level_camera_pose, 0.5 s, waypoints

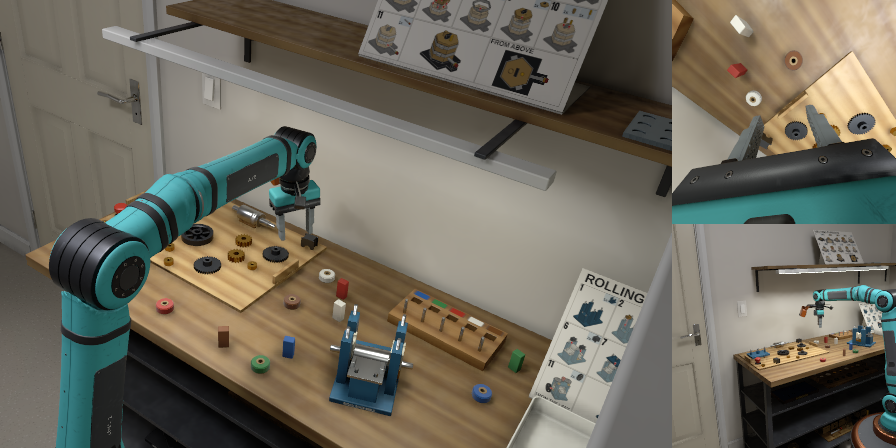R -22 836 1288, 8 100 3, -90 8 -42, 60. Base. Camera 1014, 5 53 85, 100 -9 0
R495709572508600503410508458060 B500500500

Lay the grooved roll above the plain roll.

R470719623508599509432512428060
